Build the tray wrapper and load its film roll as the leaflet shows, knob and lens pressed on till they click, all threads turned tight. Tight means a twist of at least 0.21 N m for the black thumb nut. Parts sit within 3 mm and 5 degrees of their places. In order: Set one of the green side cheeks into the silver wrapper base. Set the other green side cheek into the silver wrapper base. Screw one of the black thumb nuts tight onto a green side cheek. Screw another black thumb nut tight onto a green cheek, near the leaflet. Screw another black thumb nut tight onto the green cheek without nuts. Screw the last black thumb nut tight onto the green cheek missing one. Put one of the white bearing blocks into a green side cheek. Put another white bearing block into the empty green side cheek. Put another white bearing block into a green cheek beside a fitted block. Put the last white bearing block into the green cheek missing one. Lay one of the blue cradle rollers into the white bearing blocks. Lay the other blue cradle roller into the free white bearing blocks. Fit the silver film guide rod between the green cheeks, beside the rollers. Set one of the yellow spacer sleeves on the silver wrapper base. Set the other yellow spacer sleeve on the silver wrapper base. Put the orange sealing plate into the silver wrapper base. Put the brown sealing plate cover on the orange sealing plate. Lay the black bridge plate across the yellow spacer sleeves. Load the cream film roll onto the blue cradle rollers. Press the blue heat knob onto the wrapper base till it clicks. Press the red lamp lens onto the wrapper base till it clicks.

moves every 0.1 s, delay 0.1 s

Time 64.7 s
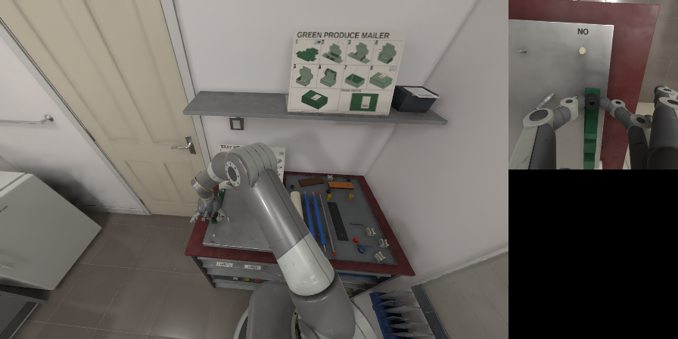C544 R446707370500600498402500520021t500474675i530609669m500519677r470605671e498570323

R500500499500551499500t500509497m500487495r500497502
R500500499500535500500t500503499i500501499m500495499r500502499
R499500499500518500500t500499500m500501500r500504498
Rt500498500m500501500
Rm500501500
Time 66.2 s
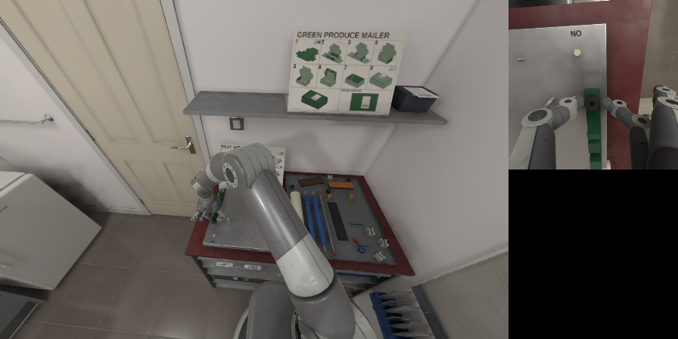C544 R446707370500600498400500509025t500473675i530609670m500521677r470603672e498569323

R500500499500447501500
R500500499499450501500t500499500i500516487m500502501r500521485
R499500500499465501500t500504499i500514489m500494499r500519487
R499500500t500509497i500507495m500486495r500508495
R499500500500517500500t500513496i500494504m500481493r500495504
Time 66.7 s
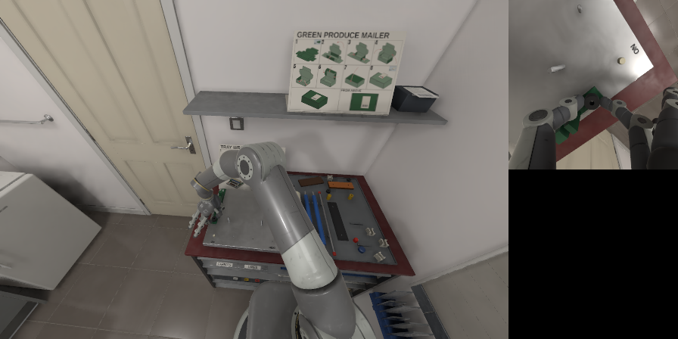C544 R446707370500600497426498433024t500473676i530621660m500521677r470621661e505572329

R499500500500542499500t500511497m500486495r500492506
R500500500500552499500t500510497i500492506m500488496r500493505
R500500500500554499500t500512497i500497502m500486495r500494504
R500500500500554498500t500513496m500484494r500493505
R500500500500554498500i500501499m500483493r500493505e481497485
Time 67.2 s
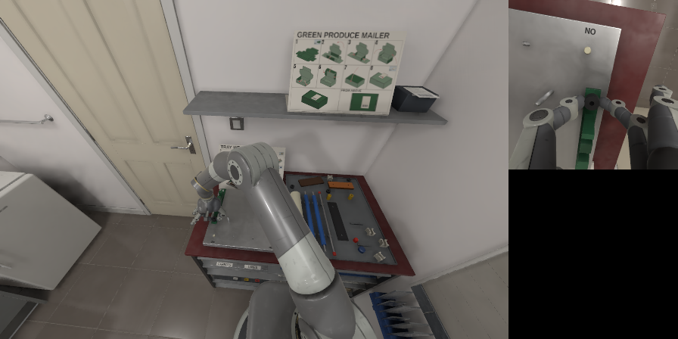C544 R446707370500600497400500510022t500474676i530607671m500519677r470610668e500570325

R500500500500553499500r500495503
R500500499500550499500t500510497i500502499m500487495r500499500
R500499499500535499500t500503499i500502499m500495499r500502498
Rt500499500i500502499m500501500
R499500499500483500500t500498500m500502500r500506497
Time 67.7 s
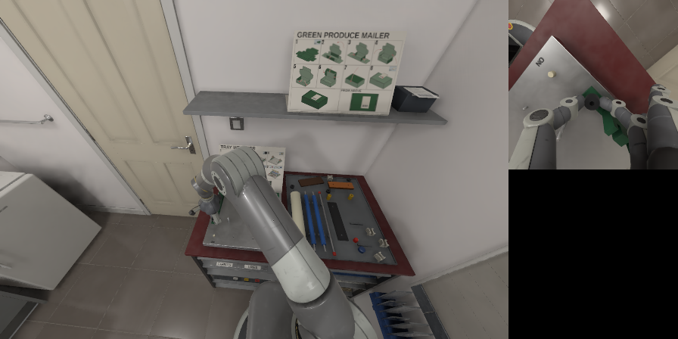C544 R447707370500600498440502580024t500473676i530605672m500520677r470601675e492569318

R499500499500458501500t500498500
R501500500500448501500r500506496
R501500500500446501500i500502499m500501500r500505497
R500500499500446501500t500501500i500507495m500502500r500507495
R501500500500447501500i500512492m500503501r500510492
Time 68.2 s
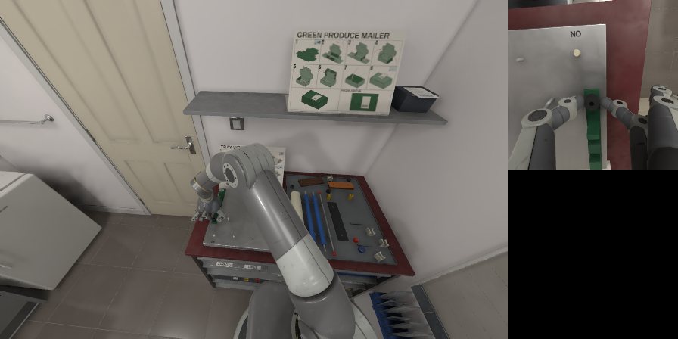C544 R446708370500600498400501509028t500471676i530606672m500522677r470609670e498570323

R501500500500447501500
R501500499499450501500t500504500i500513489m500498501r500513490
R500500499499465501500t500502499m500497499r500508493
Rt500506498i500505496m500490497r500501499
R499500500500517500500t500510496i500499501m500485494r500492506
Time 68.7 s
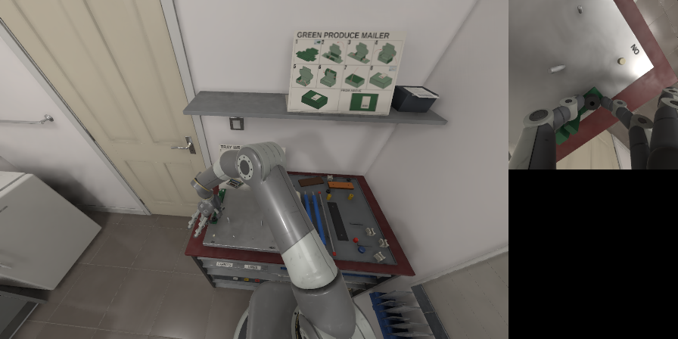C544 R446708370500600497426498433026t500473676i530619662m500522678r470622659e505572329

R499500500500542499500t500513496i500495504m500482493
R499499500500552499500i500492506m500484494r500492506
R499499500501554499500t500513496i500492506m500483494r500492505
R499499500501554499500i500493505r500492505
R500499500500554499500i500494504r500492505e482497485
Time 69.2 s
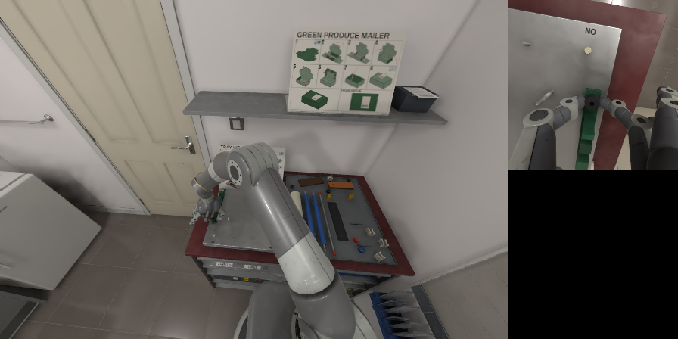C544 R446708370500600498400500510022t500474675i530612668m500520677r470611667e500570325

R500499500500553499500r500492505
R500499500500550498500t500510497i500499501m500487496r500495503
R500499500500535499500t500503499i500501499m500496499r500501499
R500499500500514500500t500499500i500502499m500501500r500505497
R500499499500483500500t500498500m500501500
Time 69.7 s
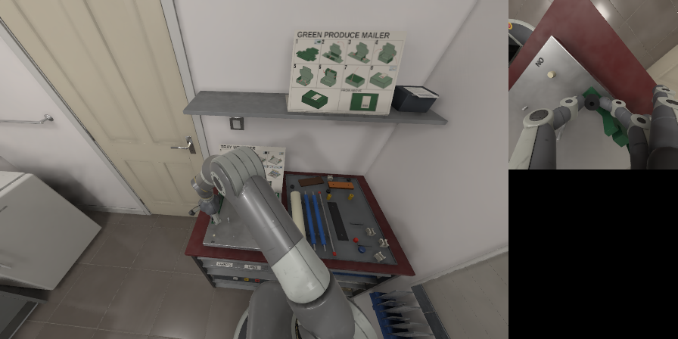C544 R446707370500600498440502580024t500473676i530608670m500520677r470604671e492569318

R500500499500458501500
R500500500500448501500
R501500500500446501500
R501500500500446501500t500501500i500506496m500503500r500507496
R501500500500447501500
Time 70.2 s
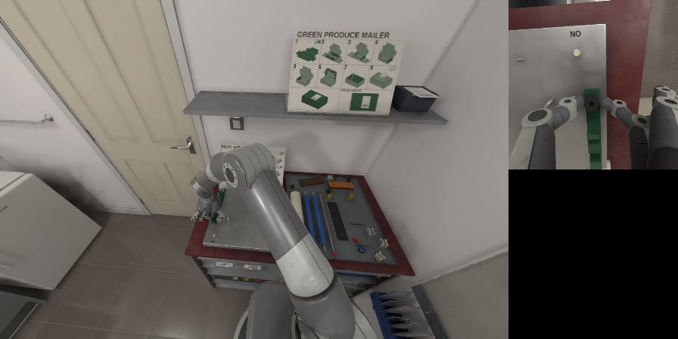C544 R446707370500600498400500509027t500472676i530610669m500521677r470608669e498569323

R501500499499447501500t500502500r500505497
R500500499499450501500t500503500i500512489m500498501r500512491
R500500500500466501500t500501500i500511490m500498500r500510492
R499500499500486501500t500505498i500507494m500491497r500503498
R499500499500516500500t500510496i500501499m500485494r500496503
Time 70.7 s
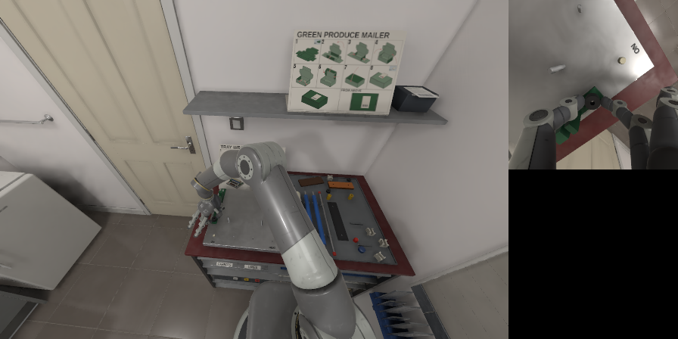C544 R446707370500600498426498433026t500473676i530618663m500522678r470622659e506571329

R499500500500542499500t500513496i500496503m500483494r500493506
R499500500500553498500i500495504r500493506
R499499500500554498500t500513496i500496503m500484494r500494504
R500499500500554499500i500497502r500495504
R500499500500554499500
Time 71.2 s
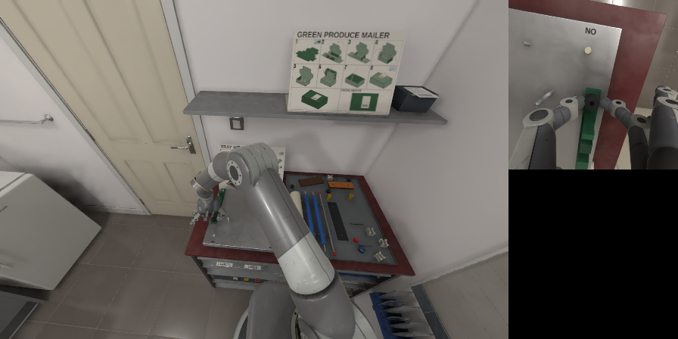C544 R446708370500600497400501509022t500474675i530611668m500519676r470609669e500570325

R500499500500554499500
R500499500500550499500t500510497i500499501m500488496r500499500e482498485
R500499499500534499500t500503499i500501500m500496499r500499500
R499499499500517499500t500499500m500501500
R499499499500507500500t500498500m500501500r500499501
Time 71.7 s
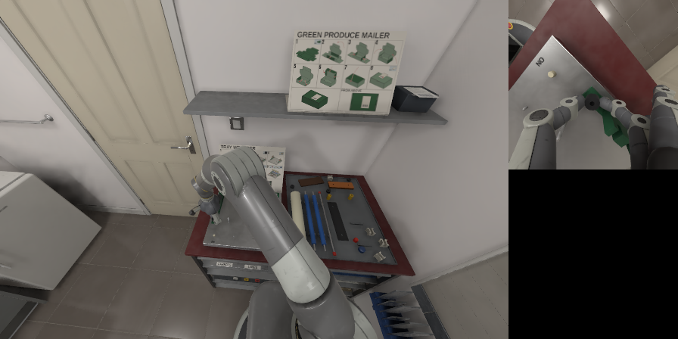C544 R447707370500600497441502580024t500474675i530609670m500521677r470607670e492569318

Rt500499500r500497502
R501500500r500498502
Rr500501500
Rr500502499
R501500501
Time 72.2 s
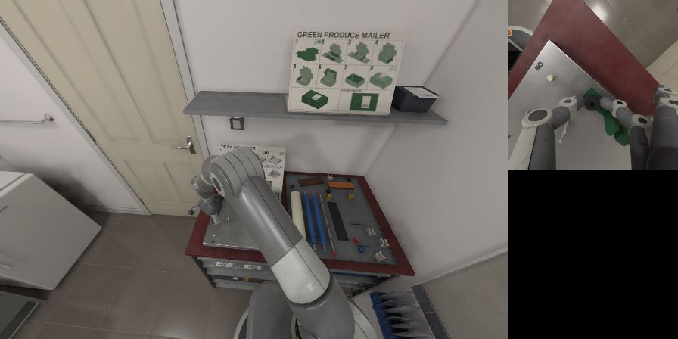C544 R446707370500600497443502582026t500472675i530609669m500522677r470607671e492569318

R501500501500488500500m500499499r500501499
R501500500500466500500
R500500499500451501500
R500500499500447502500t500501500
R500500499500446502500
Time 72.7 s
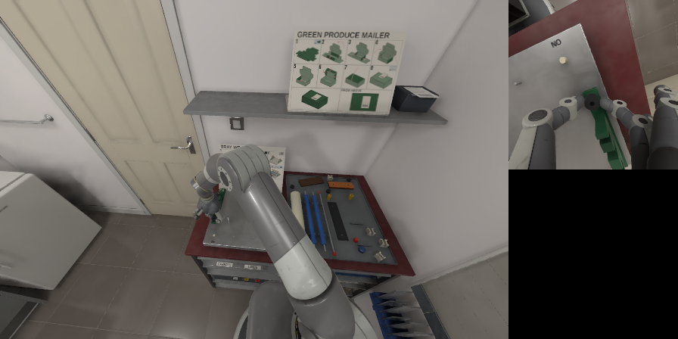C544 R446707370500600498408501540026t500472676i530609669m500521676r470604673e495569321

R499500499500446501500
R500500499500446501500m500499500
R500500499500447501500
R500499500500457501500i500515488m500502501r500521484
R500499500500475501500t500506498i500512491m500495499r500519485
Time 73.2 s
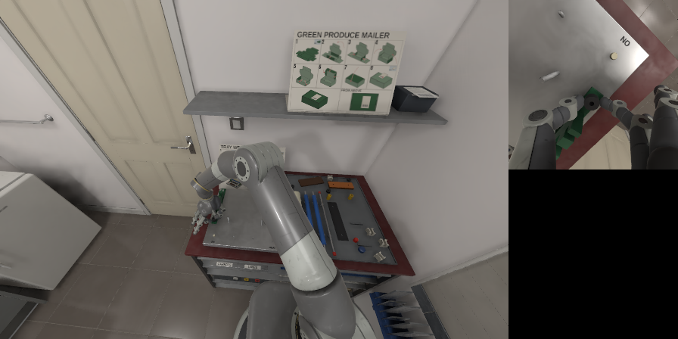C544 R446708370500600498418499442026t500472676i530610669m500521676r470604673e504571328

R499500500500502500500t500511497i500503498m500487496r500512491
R500501500500531499500t500513496i500493505m500483494r500499500
R500500500500548499500i500492506r500496503
R500500500500554499500t500513496i500493505m500484494r500496503
R500500500500554499500i500492505r500498501
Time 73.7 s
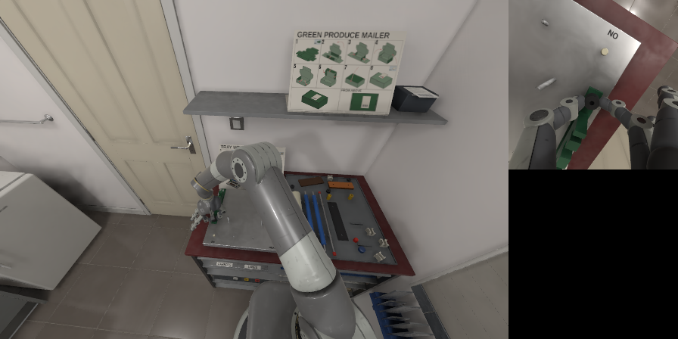C544 R446707370500600498402500478021t500474675i530613667m500519676r470610669e503571327

R500500500500554499500i500492505r500499501
R500500500500554498500i500493504
R500500499500553498500i500494503r500502499
R500500499500543499500t500506498i500499501m500492497r500501499
R500499499500526500500t500499500i500503498m500499500r500499500
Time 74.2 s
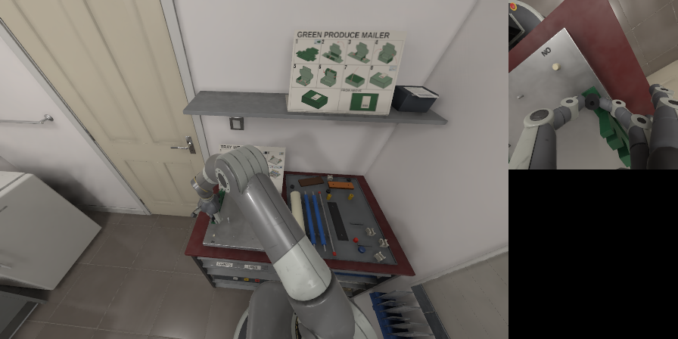C544 R447708370500600498431502572021t500475675i530602673m500519676r470607671e494569320

R499499499500499500500t500498500i500504498m500501500
R499500499500468501500
R500500499500451501500r500501500
R501500500500446501500
R500500499500446501500
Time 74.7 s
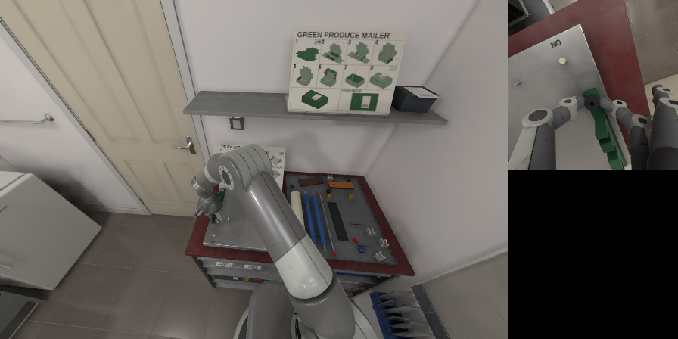C544 R446707370500600498408501540026t500472675i530607671m500521677r470607671e496569321

R500500500500447501500
R501500500500447501500e512503510
R501500500500447501500
R500500499500457501500t500502500i500518486m500500501r500518486
R500500500499474501500t500507498i500513490m500492498r500515488
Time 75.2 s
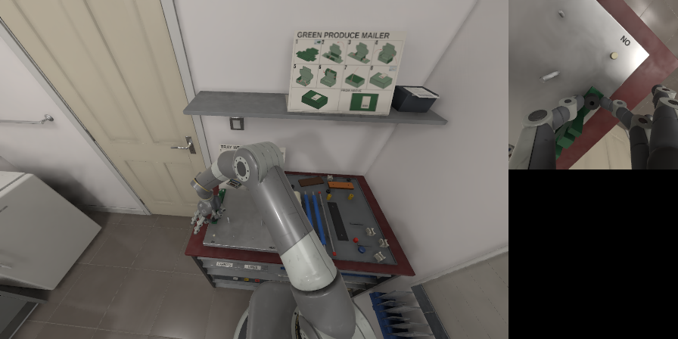C544 R446708370500600498418499443026t500472676i530607670m500521676r470607671e504571328

R499500500499501500500t500511497i500502498m500485495r500508494
R499500500500531499500t500512496i500492506m500484494r500496503
R499500500501549499500t500512496m500483494r500492506
R500500500500554499500t500513496i500492505r500492506
R500499500500554499500i500492505r500492505
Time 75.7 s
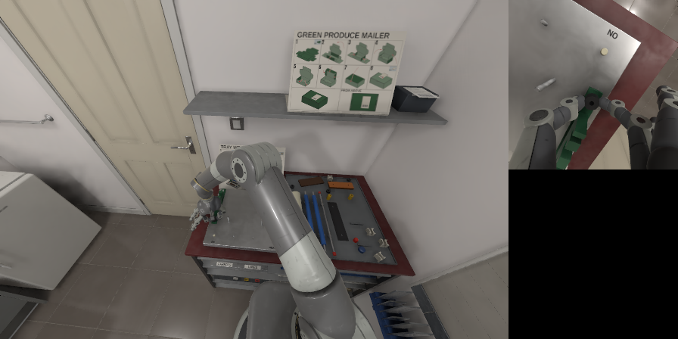C544 R446708370500600498402500478020t500474675i530611668m500518676r470614666e503571327

R500499500500554498500i500492505r500492505
R500500500500553499500i500492505r500493505
R500500500500553499500i500493503r500492504
R500499499500544499500t500506498i500499500m500492497r500497501
R500499499500526499500t500499500i500505497m500499500r500503497
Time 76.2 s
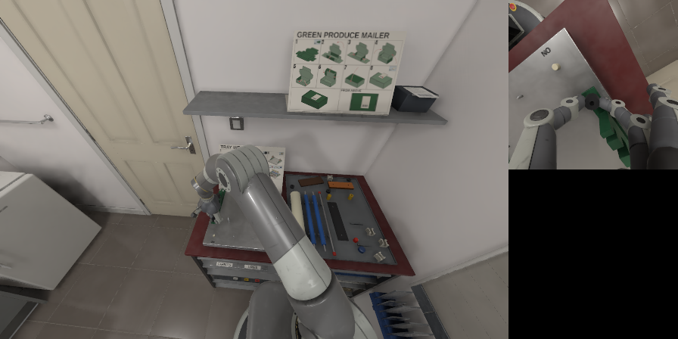C544 R446708370500600498431502572020t500475675i530599675m500519676r470602674e494569320

R499500499500498500500t500498500m500501500
R499500499500468501500t500498500m500501500
R500500499500451501500r500502499
R501500500500447501500
R501500500500446501500
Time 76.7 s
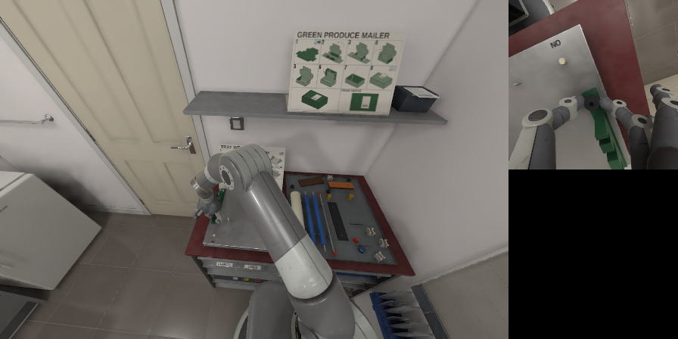C544 R446708370500600498408501540026t500472676i530604672m500521677r470607670e496569322

R500500500500446501500
R501500499500447501500e512503510
R501499499500447501500
R500499500500457501500t500502500i500520486m500498500r500517488
R500500500500474501500t500507498i500515490m500491497r500512492
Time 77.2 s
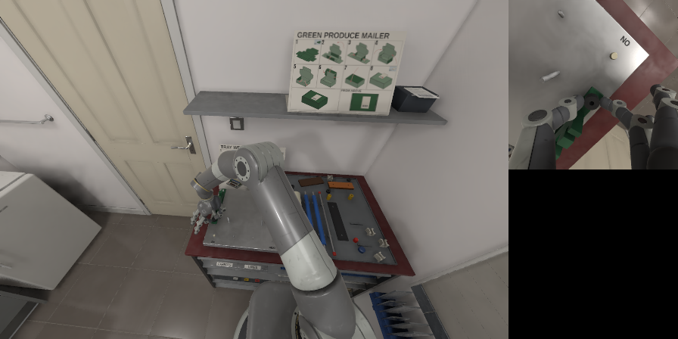C544 R446708370500600498418499443026t500472676i530605671m500521677r470608669e504571328

R500500500500501500500t500512496i500503498m500484494r500500499
R499500499499531499500t500512496i500495504m500483494r500494505
R499500500500549499500t500512497i500495504m500483494r500494505
R500500500500554499500t500512496i500498501r500498502
R500500500500554499500i500497502r500497502
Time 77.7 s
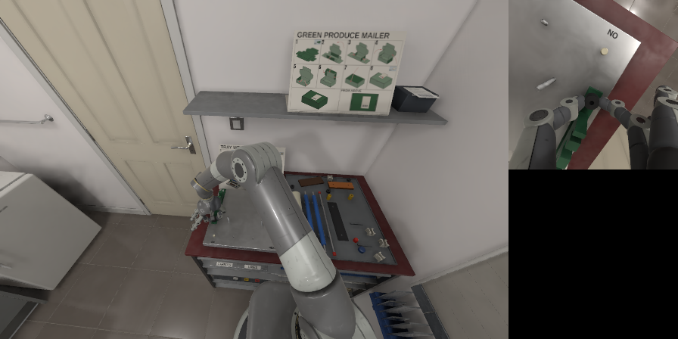C544 R446708370500600498402500478020t500474675i530612668m500518676r470612668e503571327

R500500500500554499500
R500500499500554499500i500496503
R500500499500553498500
R500500499500543499500t500506498i500499501m500492497r500501499
R500500499500525500500t500499500i500502498m500499500r500501499
